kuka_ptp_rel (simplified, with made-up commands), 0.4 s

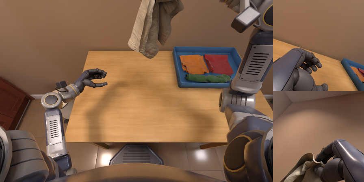R joints 34 59 -24 115 79 -60 -4, 468 -63 1406, 50 72 -48, 27 39 88, 0, tips 15 42 123, 20 57 125, 4 55 125, -13 51 122, -27 53 109. L joints -48 -12 68 106 79 -62 3, 454 160 1030, 21 -91 -37, -98 -18 -10, 40, tips 15 -19 124, 21 -75 126, 4 -74 125, -13 -74 122, -28 -77 109. Torso joints 676. Base. Head 0 60. Camera 100 0 1520, 50 0 -87, 0 -100 0

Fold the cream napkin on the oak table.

R: PTP_REL {A1 0.91, A2 0.95, A3 -0.60, A4 0.50, A5 0.28, A6 0.38, A7 1.31}
L: PTP_REL {A1 0.06, A2 -0.08, A3 -0.12, A4 -0.07, A5 0.10, A6 0.11, A7 -0.11}
